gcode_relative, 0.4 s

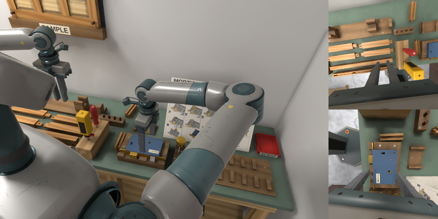R 510 7 98, -1 -1 -100, 99 15 -1, 99. L 425 386 231, -1 0 -100, 28 -96 0, 24. Base. Camera -41 -332 805, 69 34 -64, 47 -88 5

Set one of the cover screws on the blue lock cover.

T1 G91 G1 X-3.8 Y-29.2 Z0.0 A0.1 B-0.1 C-15.7 S19.8
